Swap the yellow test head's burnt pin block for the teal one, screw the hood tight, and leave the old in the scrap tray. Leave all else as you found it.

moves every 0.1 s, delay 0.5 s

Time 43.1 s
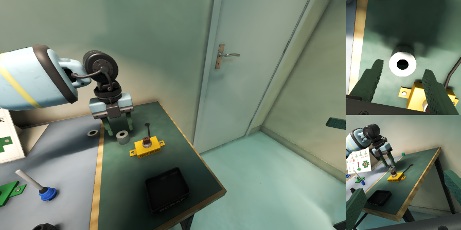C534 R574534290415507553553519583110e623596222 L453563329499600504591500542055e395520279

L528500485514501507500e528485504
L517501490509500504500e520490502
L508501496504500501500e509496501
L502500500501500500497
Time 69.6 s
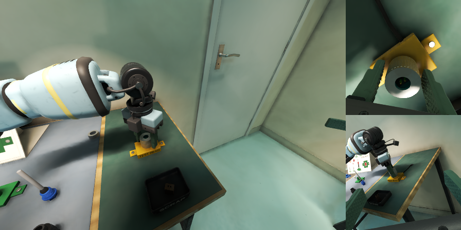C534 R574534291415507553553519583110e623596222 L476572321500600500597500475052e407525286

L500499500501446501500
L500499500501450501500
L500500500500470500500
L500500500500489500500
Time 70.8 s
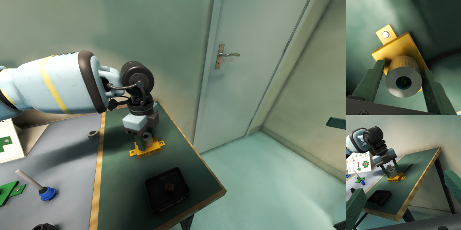C534 R574533290415507553553519583110e623596222 L476571320499600500532500595048e407518284

L500501500499554500500
L500501500498554500500e500504501
L500501500498553500500
L500501500498554500500
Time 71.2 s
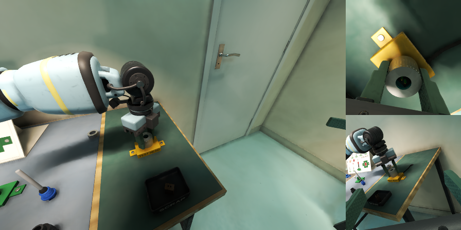C534 R574533290415507553553519583110e623596222 L476571320499600501562500578040e407520285

L500501500499554501500
L500501500499553501500
L501501500499553501500
L501501500499553501500
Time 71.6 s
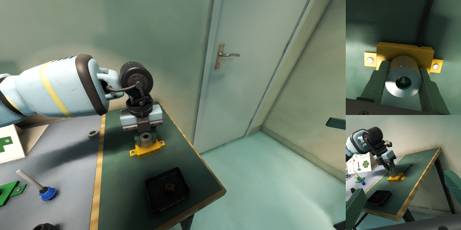C534 R574534291415507553553519583110e623596222 L476572321501600501600499509040e406523285

L501501500499554501500
L501502500499554501500e502502501
L501502499499554500500
L501502499499554500500
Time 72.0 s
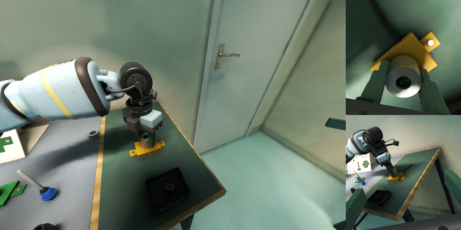C534 R574534291415507553553519583110e623596222 L475572321501600501569500427040e406527286

L501502499499554500500
L501502499499554500500
L501502499498553501500
L501502498498554501500
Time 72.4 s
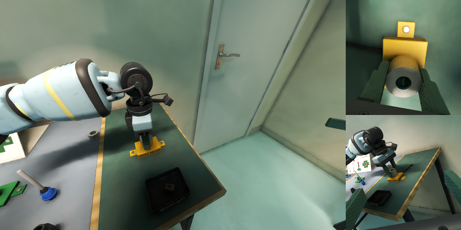C534 R574534291415507553553519583110e623596222 L475572321501600501495501400040e406528286

L501502498498554501500e503500501
L501502498498554501500
L501502498498554501500
L501502498498555501500
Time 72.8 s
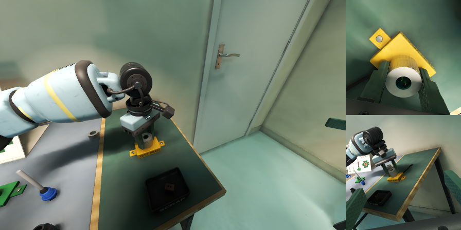C534 R574534291415507553553519583110e623596222 L475572321501600501432501427040e407531287

L501502498498554501500
L501502498499554501500
L500502498499550501500
L500502498499532501500
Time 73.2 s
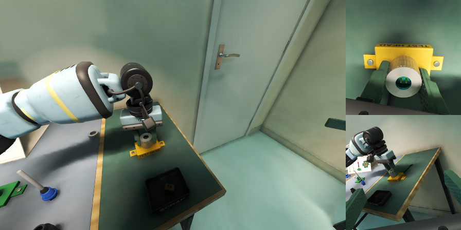C534 R574534291415507553553519583110e623596222 L475572321501600501400501499040e407532287

hold
hold
hold
L500500500500500500500
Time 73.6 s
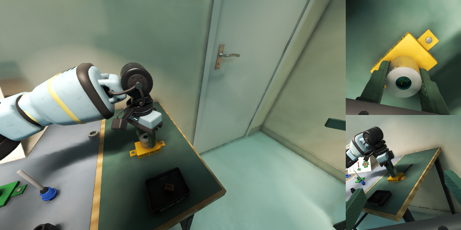C534 R574534291415507553553519583110e623596222 L475572321501600500428500570040e407534287

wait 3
L500501499500498501512
L500501498499494501500
L500501498499476501500
L500501500501457501500
L500500500501448501500
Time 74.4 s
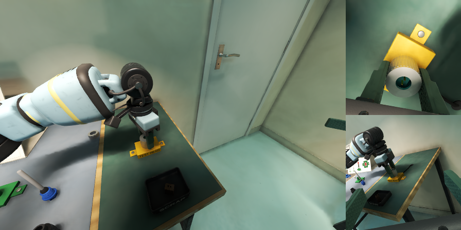C534 R574534291415507553553519583110e623596222 L475572321501600500436500577040e407534287

L500500500501447500500
L500500500501447500500e499495499
L500500500500446500500
L500499500500446500500
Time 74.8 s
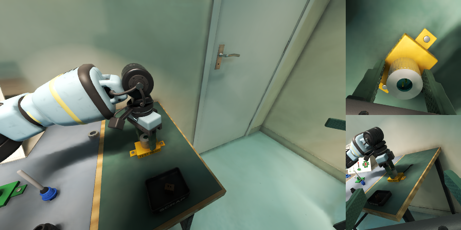C534 R574534291415507553553519583110e623596222 L475573321500600500414500551052e408534288

L500500501501446500500
L500500501501447500500
L500500500500447500500e499494499
L500500500500447500500
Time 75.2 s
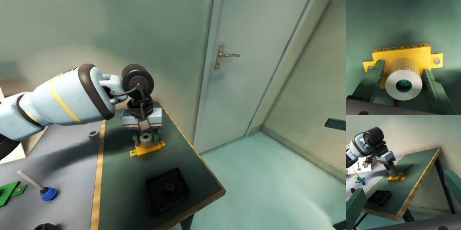C534 R574534291415507553553519583110e623597222 L476573321500600499407500463052e407533287

L500499500501446501500
L500500500501446501500
L500500500501446500500
L500500500501446500500e500493499
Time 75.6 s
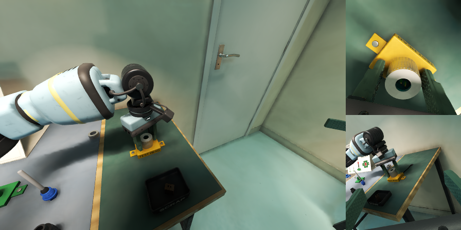C534 R574534291415507553553519583110e623596222 L476573321501600500453500412052e407531287

L500500500501446500500
L500500500501447500500
L500500500500446500500
L500500500500446500500
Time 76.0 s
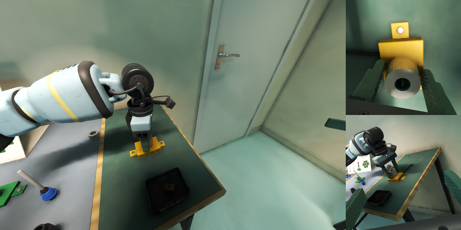C534 R574534291415507553553519583110e623596222 L475572321500600500531500405052e407530287

L500500500501447500500e501492499
L500500500501447500500
L500499500501447500500
L499500500500446500500
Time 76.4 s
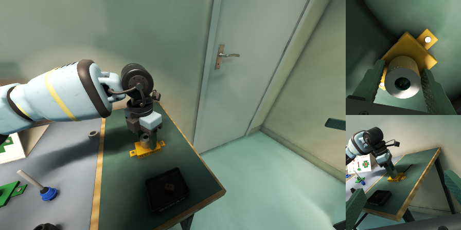C534 R574534291415507553553519583110e623596222 L476572321500600500594500467052e407527286

L500500500500446500500
L500500500501446501500
L500500500501450501500e501492499
L500500500500469500500
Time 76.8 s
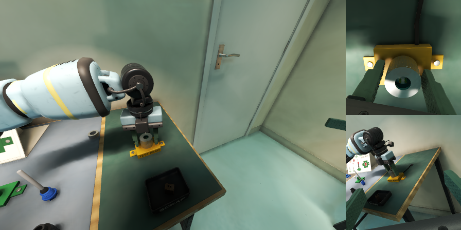C534 R574534291415507553553519583110e623596222 L476572321500600501594500535052e407525286

L500499500500489499500
L500500500500498500500
hold
hold
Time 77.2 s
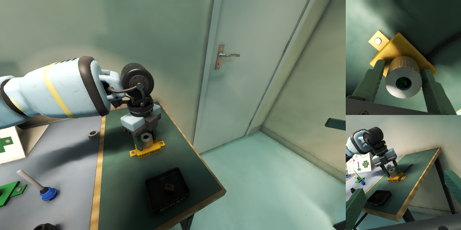C534 R574534291415507553553519583110e623596222 L475573321499600501541500591052e407523285

L500500500500502500460
L500500500500506500460
L500501500500524500460
L500501500499543500490
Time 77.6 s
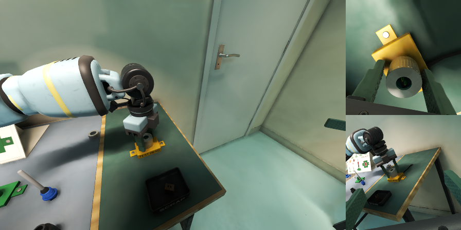C534 R574534291415507553553519583110e623596222 L476573321500600500531500595052e407522285

L500501500499552500490
L500501500499554500490
L500501500499554500500e500504501
L500501500498554500500
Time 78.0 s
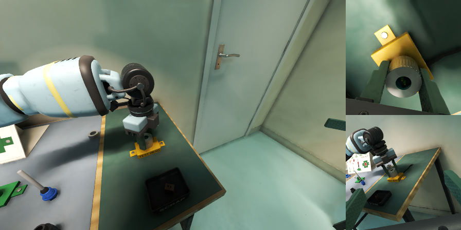C534 R574534291415507553553519583110e623596222 L476572321500600501546500589040e407523285

L500501500498553500500
L500501500499554500500
L500501500499554500500
L501501500499554500500
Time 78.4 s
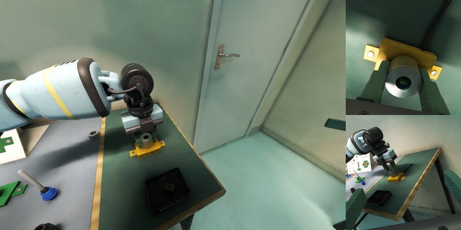C534 R574534291415507553553519583110e623596222 L475572321500600501596499529040e406525286

L501501500499554500500e502501501
L501501500499554500500
L501502499499554500500
L501502499499554500500
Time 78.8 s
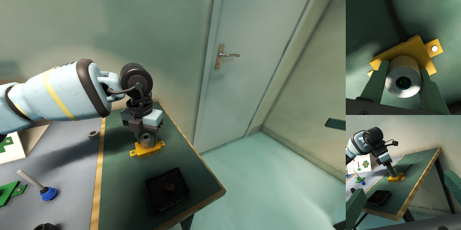C534 R574534291415507553553519583110e623596222 L475572321501600500582500443040e406528286

L501502499499553500500
L501502499499554500500
L501502499498554500500
L501502498498554500500
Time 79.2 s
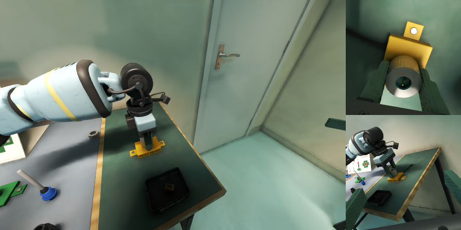C534 R574534291415507553553519583110e623596222 L475572321501600501515501401040e407529287

L501502498498554500500
L501502498498554501500e503500501
L501502498498553501500
L501502498498553501500
